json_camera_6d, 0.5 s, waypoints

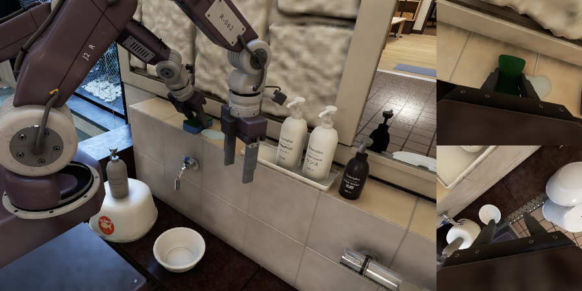R 47 54 692, -5 87 49, 49 45 -75, 70. L -68 -83 1019, 26 54 80, 82 32 -47, 47. Camera 851, 4 -87 -50
{"right": {"position": [0.047, 0.054, 0.692], "rotation": [0.872, -0.206, 0.444, 0.487, 0.450, -0.749], "gripper": 0.070}, "left": {"position": [-0.068, -0.083, 1.019], "rotation": [0.511, -0.782, 0.358, 0.821, 0.320, -0.474], "gripper": 0.047}}

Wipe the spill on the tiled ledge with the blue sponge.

{"right": {"position": [0.047, 0.054, 0.692], "rotation": [0.872, -0.206, 0.444, 0.487, 0.450, -0.749], "gripper": 0.070}, "left": {"position": [-0.047, -0.072, 1.007], "rotation": [0.510, -0.782, 0.360, 0.820, 0.315, -0.477], "gripper": 0.045}}
